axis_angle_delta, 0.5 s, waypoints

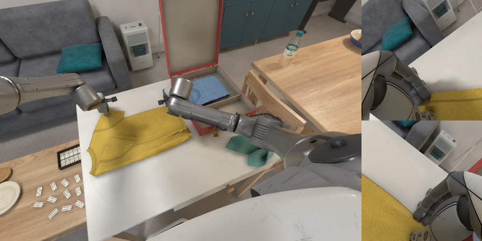R 675 -223 17, 0 0 -100, 100 -3 0, 16, tips 16 35 134, 25 67 135, 6 67 135, -11 66 132. L 771 75 17, 1 0 -100, -100 3 -1, 18, tips 16 -33 134, 25 -68 135, 7 -66 135, -11 -67 131. Base. Head -24 53. Camera 122 -31 682, 54 -25 -80, -41 -91 0

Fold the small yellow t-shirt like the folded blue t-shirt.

right position: -0.6 -0.1 -0.3; rotation: -0.12 -0.94 -0.33 0.1; gripper: 0.1; thumb: 0.2 0.7 0.0; index: 0.0 -1.0 0.0; middle: 0.0 -0.8 0.0; ring: 0.0 -1.2 0.0
left position: -0.8 0.1 -0.4; rotation: 0.35 0.93 -0.05 0.3; gripper: 0.2; thumb: 0.2 -0.7 0.0; index: 0.0 0.8 0.0; middle: 0.0 1.0 0.0; ring: 0.0 0.9 0.0
base: 0.0 0.0 0.0
